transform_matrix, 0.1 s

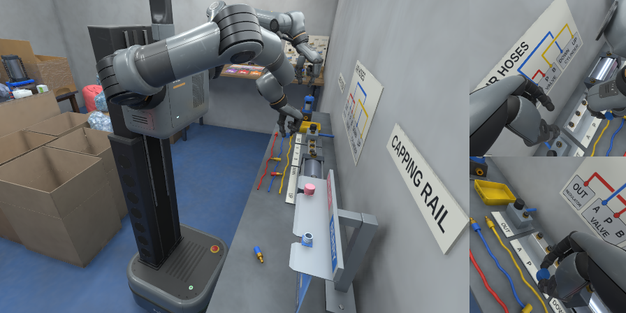R 419 229 958, 0 0 -100, 85 53 0, 5, tips 15 31 123, 25 61 125, 6 44 67, -13 40 59. L 438 328 1141, -1 -1 -100, -95 30 1, 13, tips 17 -26 124, 25 -67 125, 6 -44 75, -13 -40 67. Base. Camera 564 -643 1358, -33 79 -51, 91 41 3
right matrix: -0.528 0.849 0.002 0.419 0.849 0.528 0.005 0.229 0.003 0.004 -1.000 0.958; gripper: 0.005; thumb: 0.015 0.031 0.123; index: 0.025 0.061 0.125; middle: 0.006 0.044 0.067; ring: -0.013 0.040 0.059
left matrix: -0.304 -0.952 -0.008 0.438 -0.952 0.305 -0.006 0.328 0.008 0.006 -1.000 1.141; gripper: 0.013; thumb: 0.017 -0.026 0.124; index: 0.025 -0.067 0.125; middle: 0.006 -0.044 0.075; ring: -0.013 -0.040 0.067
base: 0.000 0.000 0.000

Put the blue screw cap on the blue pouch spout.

right matrix: -0.471 0.882 -0.005 0.432 0.882 0.471 -0.001 0.179 0.002 -0.005 -1.000 0.989; gripper: 0.000; thumb: 0.019 0.041 0.120; index: 0.024 0.050 0.121; middle: 0.006 0.044 0.066; ring: -0.013 0.041 0.058
left matrix: -0.304 -0.953 -0.008 0.438 -0.953 0.304 -0.005 0.328 0.007 0.006 -1.000 1.141; ring: -0.013 -0.040 0.066
